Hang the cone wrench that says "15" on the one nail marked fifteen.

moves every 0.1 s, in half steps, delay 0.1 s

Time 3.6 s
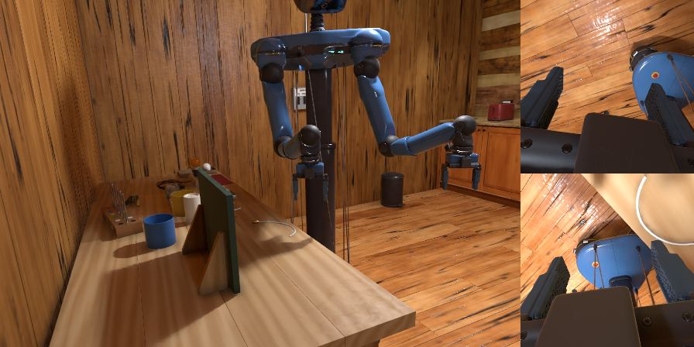C513 R540596546498600498402499521094e523558623 L681597555500600500402500518094e638563619

R382494528490514508500
R380494528490514508495
R380492528492514508500
R381488530494516508494
R381488530494516508500
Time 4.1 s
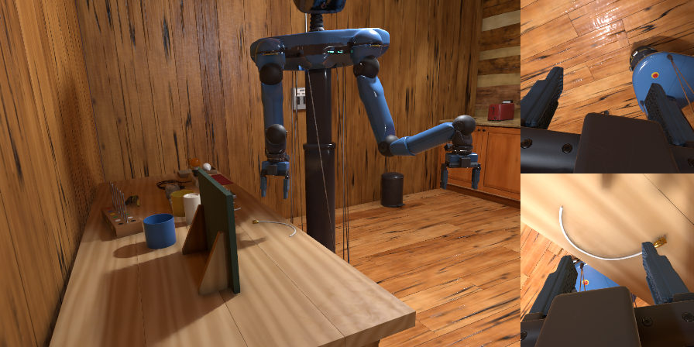C513 R504594554491599489406495535069e513564634 L681597556500600500402500518094e638563619

R381486532494514508495
R381486534494514508500
R381486532494514508494
R381486532494514510500
R381486534492514510495
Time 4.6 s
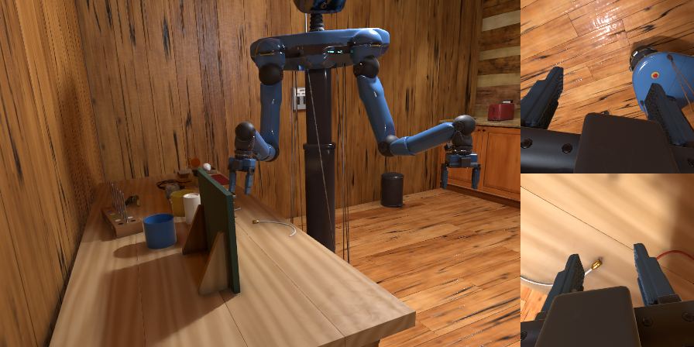C513 R474591562484598485412493547058e506565641 L681597556500600500402500518094e638563619

R381488534492514510500
R381488532492514508494
R379488532490514508500
R379490534488514510495
R381492534490514510500
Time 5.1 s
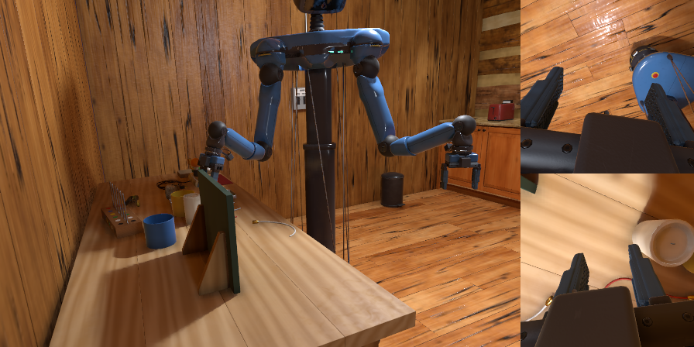C513 R440588571474595480420490559047e497565643 L681597556500600500402500518094e638563619

R379490534490512510495
R379490534488512510500
R381492534488512508500
R381490536488512508500
R381490538488512510500
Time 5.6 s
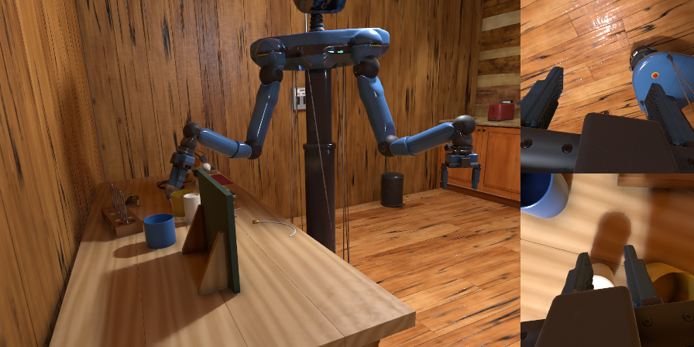C513 R404585582463589474429492570037e486562643 L681597556500600500402500518094e638563619

R381488538488512510500
R383488538488512508500
R383486538486512508500
R383486538486512508500
R385484538486510508500
